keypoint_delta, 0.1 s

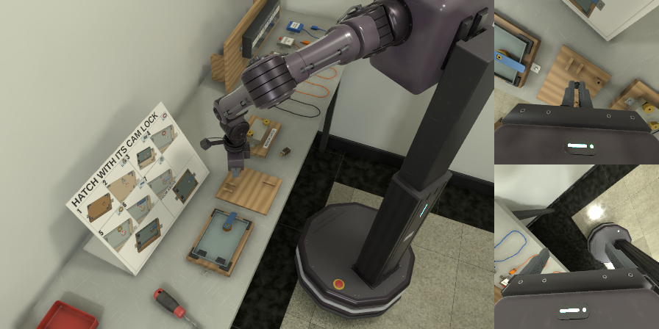R 602 988 1489, 0 100 0, 60 0 -80, 110. L -32 1083 853, 0 100 0, -7 0 100, 8. Base. Camera 2025, 0 78 63, 100 -1 0

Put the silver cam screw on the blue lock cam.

R500500500 L492499440499501491504501507 B500500500
